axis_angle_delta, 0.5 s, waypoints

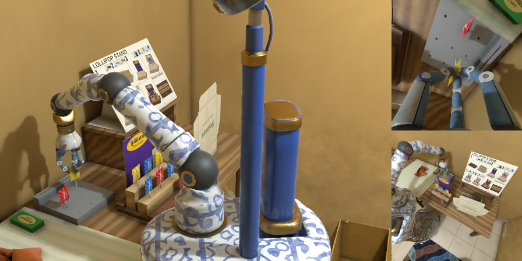R 505 -393 140, -4 -2 -100, 83 -56 -2, 9, tips 0 -14 147, 11 6 146, -10 6 145. Base. Camera 152 1219 1038, -5 -90 -43, -100 6 0

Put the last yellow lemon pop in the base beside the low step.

position: -10.3 6.9 2.0; rotation: -0.17 -0.48 0.86 1.7; gripper: 0.0; thumb: 0.0 1.0 -0.5; index: -0.5 -0.8 -0.4; middle: 0.2 -0.5 -0.2
base: 0.0 0.0 0.0
